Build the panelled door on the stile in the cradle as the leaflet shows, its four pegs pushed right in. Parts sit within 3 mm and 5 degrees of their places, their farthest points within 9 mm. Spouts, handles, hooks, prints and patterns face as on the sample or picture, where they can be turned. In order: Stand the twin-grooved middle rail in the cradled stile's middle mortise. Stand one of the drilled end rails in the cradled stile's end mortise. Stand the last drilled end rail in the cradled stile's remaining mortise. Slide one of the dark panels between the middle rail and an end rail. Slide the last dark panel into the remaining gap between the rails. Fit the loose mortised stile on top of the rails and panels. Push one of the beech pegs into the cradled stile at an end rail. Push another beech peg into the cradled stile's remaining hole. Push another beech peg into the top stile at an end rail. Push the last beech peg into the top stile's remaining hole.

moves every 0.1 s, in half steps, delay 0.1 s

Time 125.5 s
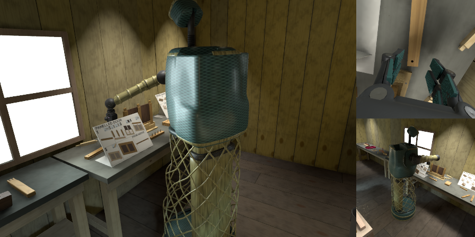C517 R360656681496600502416496554059e471553708

R499530492497478493500
R499520494498486496500
R500508497500494500500
hold
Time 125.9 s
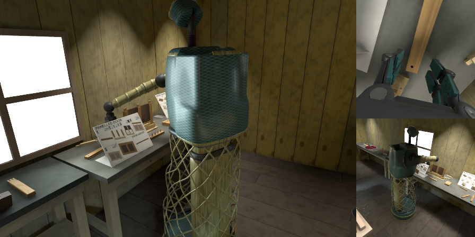C517 R360662679500600500409501542059e469559704

hold
R500500500500500500500
R500500497
R493504485
R486508468
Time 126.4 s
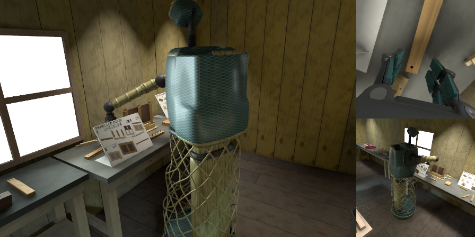C517 R360662679500600500409500541059e469559704

R475516445
R468524431
R470540435
R478554452
